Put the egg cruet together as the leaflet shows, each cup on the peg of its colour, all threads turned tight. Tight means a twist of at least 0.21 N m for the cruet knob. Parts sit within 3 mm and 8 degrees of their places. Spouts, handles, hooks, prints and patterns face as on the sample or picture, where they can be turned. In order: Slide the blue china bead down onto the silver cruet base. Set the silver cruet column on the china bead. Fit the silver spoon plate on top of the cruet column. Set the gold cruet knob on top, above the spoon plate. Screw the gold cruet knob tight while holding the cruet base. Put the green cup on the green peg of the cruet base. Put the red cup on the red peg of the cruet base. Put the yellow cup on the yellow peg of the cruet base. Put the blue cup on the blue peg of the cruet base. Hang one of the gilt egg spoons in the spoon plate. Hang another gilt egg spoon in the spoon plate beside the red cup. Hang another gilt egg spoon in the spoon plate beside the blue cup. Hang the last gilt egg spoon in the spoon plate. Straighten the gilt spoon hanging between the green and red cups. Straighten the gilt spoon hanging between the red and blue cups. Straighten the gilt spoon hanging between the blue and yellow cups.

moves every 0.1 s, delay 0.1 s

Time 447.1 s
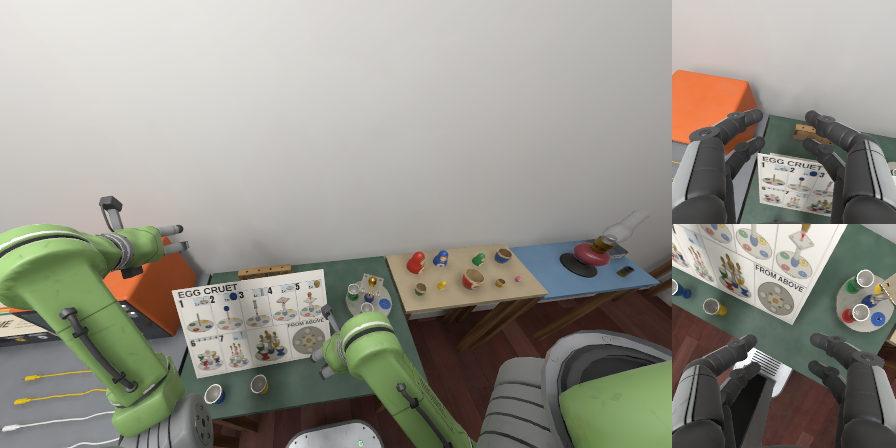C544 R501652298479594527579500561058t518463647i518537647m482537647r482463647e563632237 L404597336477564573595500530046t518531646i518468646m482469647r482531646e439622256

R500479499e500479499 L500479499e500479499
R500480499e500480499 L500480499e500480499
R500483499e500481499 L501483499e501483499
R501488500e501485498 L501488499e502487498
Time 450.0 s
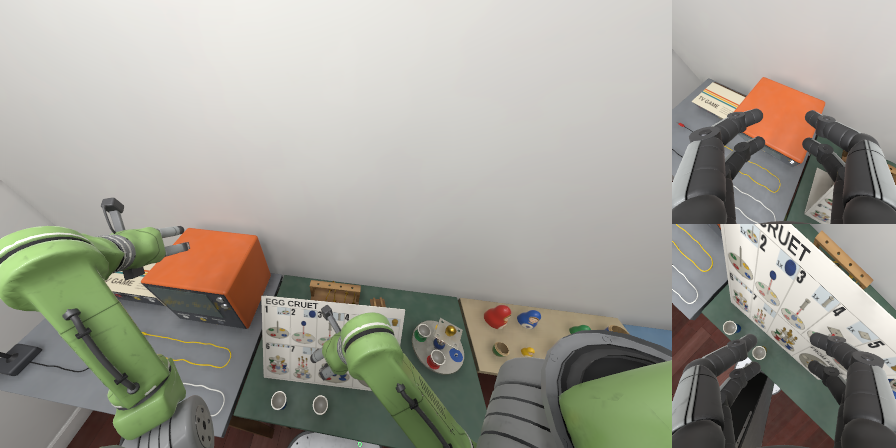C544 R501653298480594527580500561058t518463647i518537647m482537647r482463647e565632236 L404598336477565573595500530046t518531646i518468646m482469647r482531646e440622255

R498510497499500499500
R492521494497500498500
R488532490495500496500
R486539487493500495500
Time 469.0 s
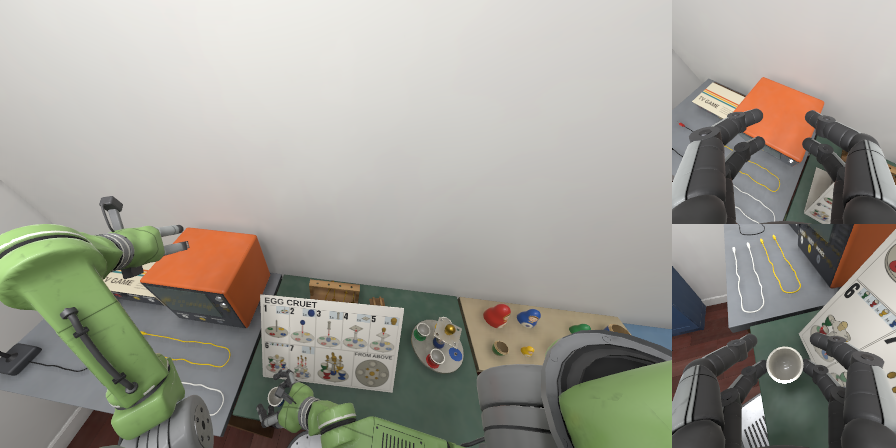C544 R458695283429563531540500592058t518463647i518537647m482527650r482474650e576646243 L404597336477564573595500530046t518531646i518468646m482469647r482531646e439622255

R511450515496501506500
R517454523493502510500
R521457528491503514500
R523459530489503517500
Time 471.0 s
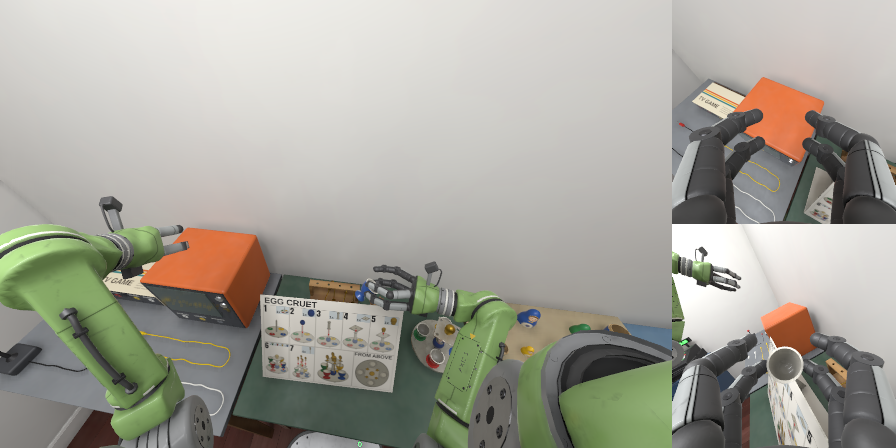C544 R529629329410513541543532584058t518463647i518537647m482527650r482474650e544646245 L404597336477564573595500530046t518531646i518468646m482469647r482531646e439622255

R552512497527516474500
R551515495525514472500
R551516493523513470500
R551519492521513469500
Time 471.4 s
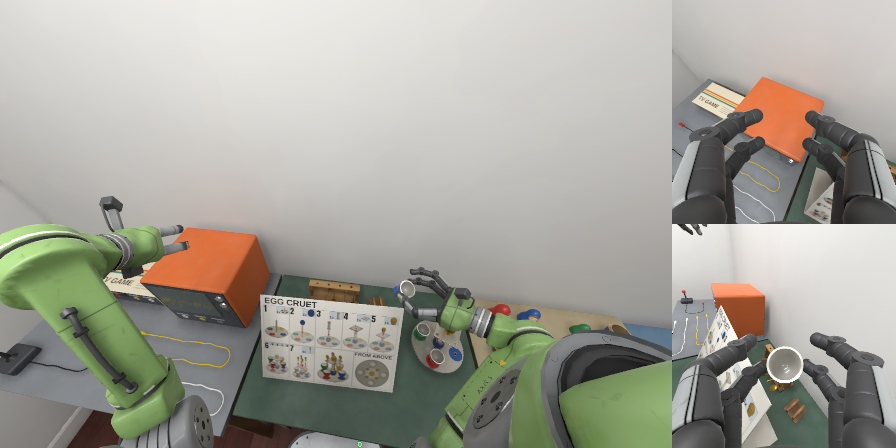C544 R551635329429523566563478575058t518463647i518537647m482527650r482474650e539646243 L404597336477564573595500530046t518531646i518468646m482469647r482531646e439622255

R550521491519512468500
R548524490516511468500
R547527489513510469500
R546530488510509471500
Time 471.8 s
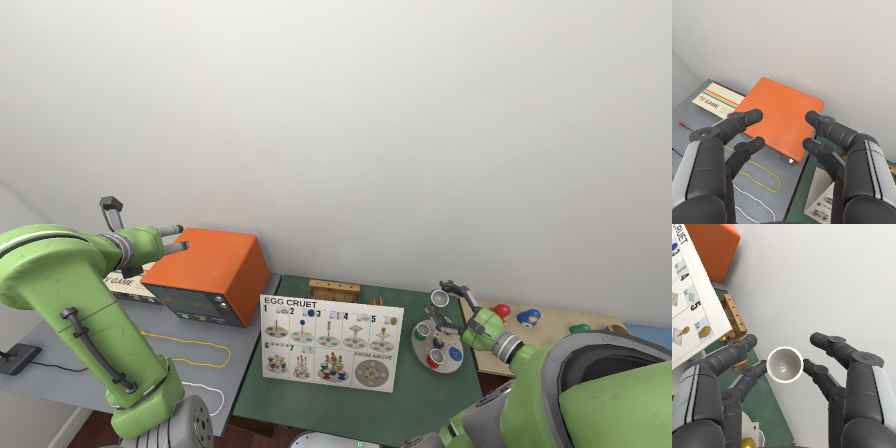C544 R573644325454530584552433553058t518463647i518537647m482527650r482474650e534648245 L404597336477564573595500530046t518531646i518468646m482469647r482531646e439622255

R545532487506508476500
R544535487498504489500
R543537487489500504500
R541537487480498517500
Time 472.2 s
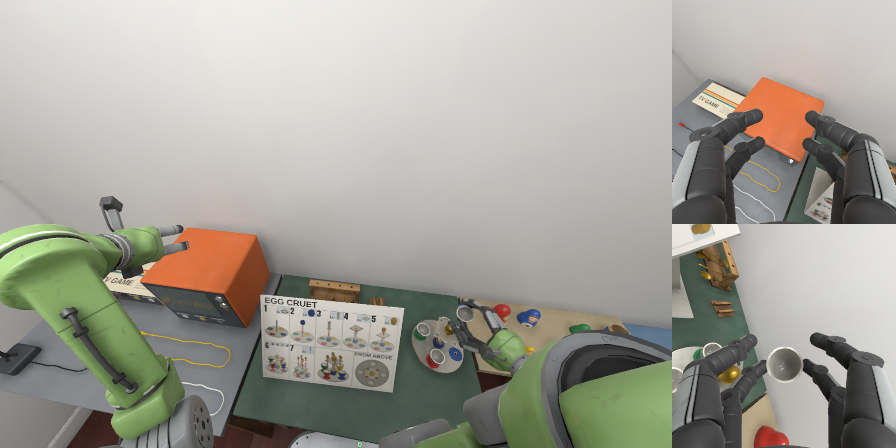C544 R592658320468536588537419546058t518463647i518537647m482527650r482474650e536650248 L404597336477564573595500530046t518531646i518468646m482469647r482531646e439622255

R538537488473498524500
R534538488469499526500
R530540487468500524500
R527541487469501520500 L499500499
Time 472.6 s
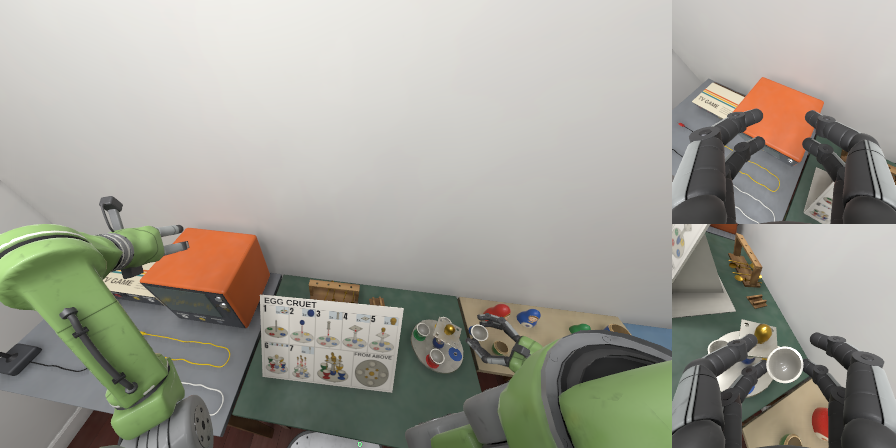C544 R606675314450552569556459571058t518463647i518537647m482527650r482474650e560649253 L404597336477564573595500530046t518531646i518468646m482469647r482531646e438622255

R521540488472501516500
R509535493480501510500e525489510
R496530499488501505500
R485524505494501501500
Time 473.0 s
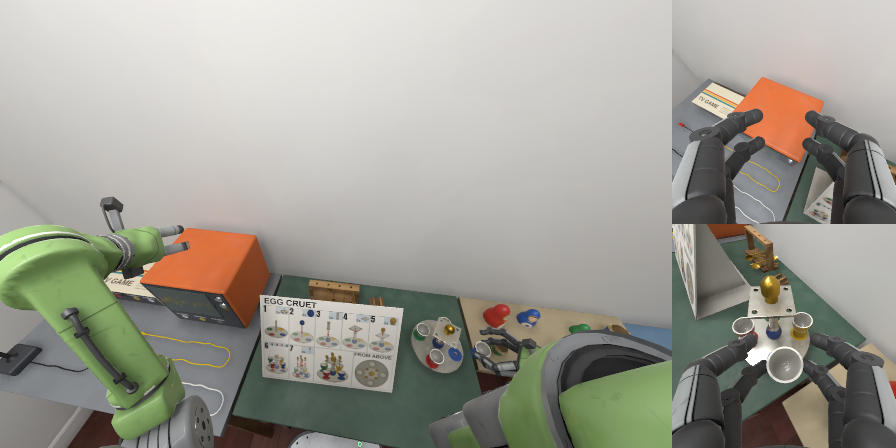C544 R613692310438561550562497579058t518463647i518537647m482527650r482474650e577643258 L404597336477564573595500530046t518531646i518468646m482469647r482531646e438622255

R479517509
R480511510
R485508508
R491504504
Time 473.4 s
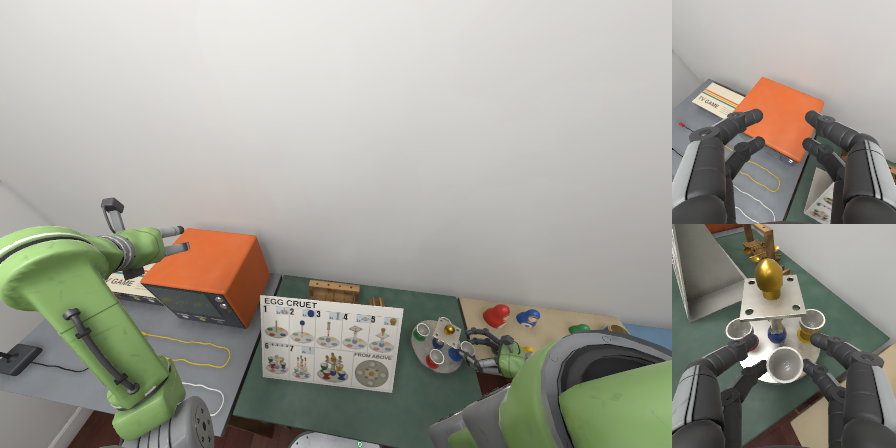C544 R606699314438562548562500578058t518463647i518537647m482527650r482474650e574647259 L404598336477564573595500530046t518531646i518468646m482469647r482531646e439622255

R495502502
hold
R499500499
hold
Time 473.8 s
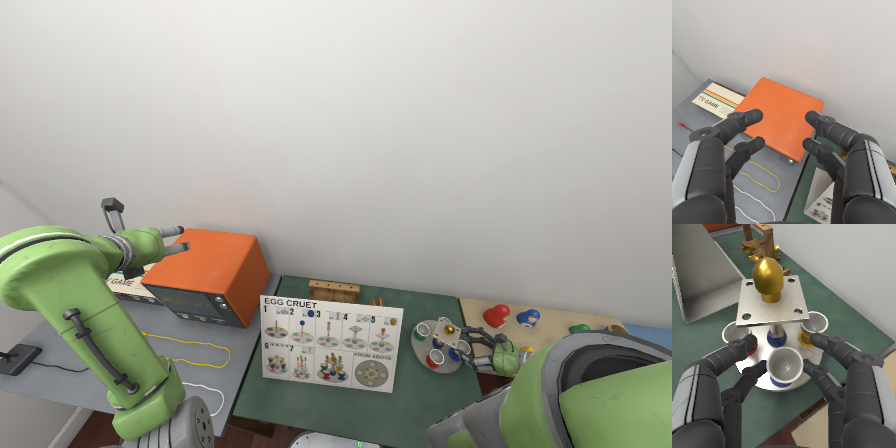C544 R604700316439562548562500578058t518463647i518537647m482527650r482474650e571647259 L404597336477564573595500530046t518531646i518468646m482469647r482531646e439622255

hold
R499499499
hold
R498498499
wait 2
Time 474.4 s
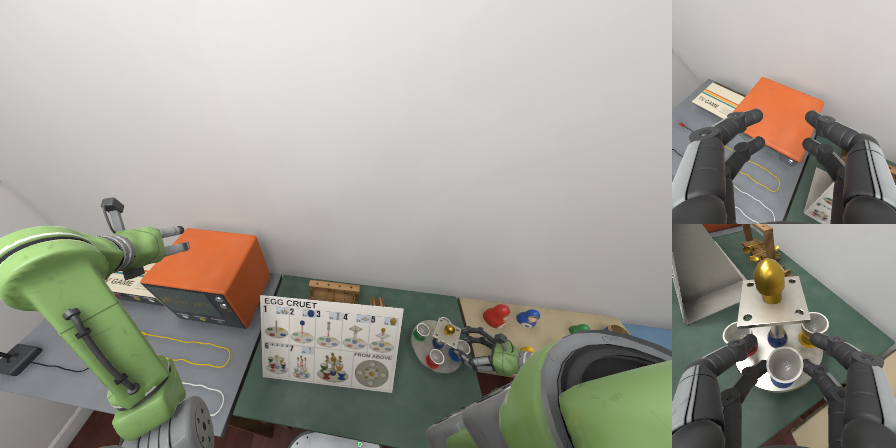C544 R604700315439562549562500578058t518463647i518537647m482527650r482474650e571648259 L404597336477564573595500530046t518531646i518468646m482469647r482531646e439622255

hold
R498502498
R496504497501500500500
R497506497
R499507498
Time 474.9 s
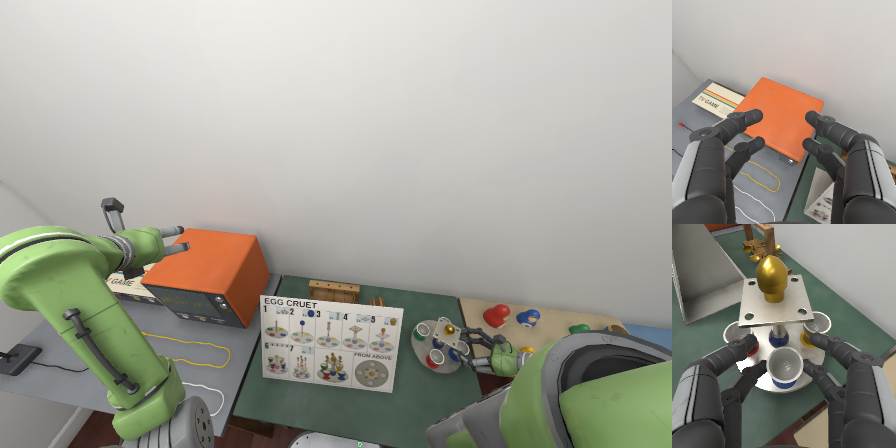C544 R603701315439562549562500578058t518463647i518537647m482527650r482474650e570648259 L404597336477564573595500530046t518531646i518468646m482469647r482531646e439622255

R500506499
R499504499
hold
R499500499
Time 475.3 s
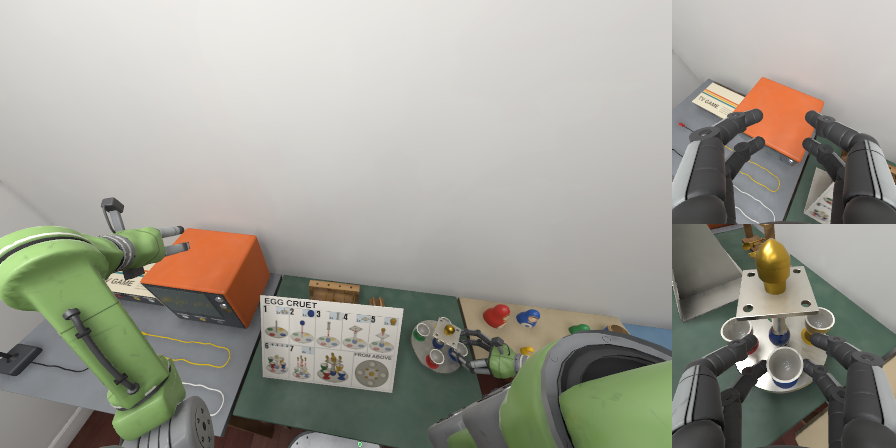C544 R603704315439562549562500578058t518463647i518537647m482527650r482474650e570648259 L404597336477564573595500530046t518531646i518468646m482469647r482531646e439622255

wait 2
Rm500494499r500506499
Rm500499500r500500501
Rt500499500i500501500m500501500r500499500
Rt500498500i500502500m500502500r500498500
Rt500497500i500503500m500502500r500498499
R501498499t500496500i500504500m500503499r500497499
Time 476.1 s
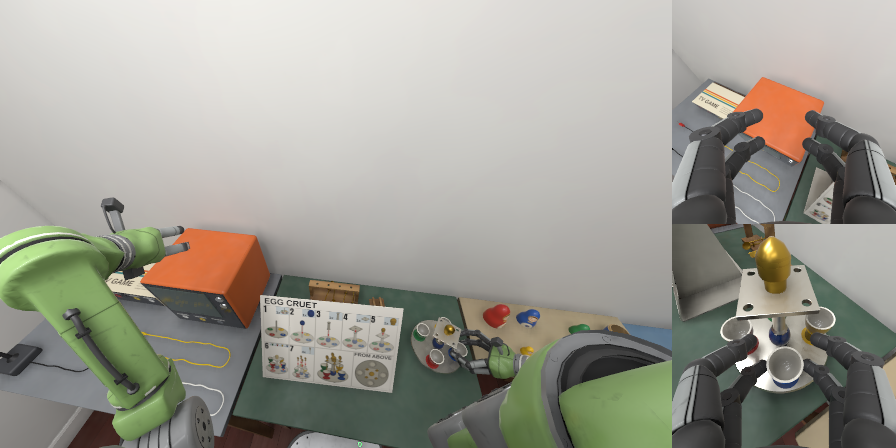C544 R603704315439562549562500578059t518462647i518538647m482529651r482473650e570648259 L404597336477564573595500530046t518531646i518468646m482469647r482531646e439622255

R508492495t500495500i500505500m500505498r500494498
R516484490t500498500i500503500m500507497r500493498
R522476485t500501499i500499500m500508497r500491497
R523470485500499500500t500504500i500497500m500505498r500494498
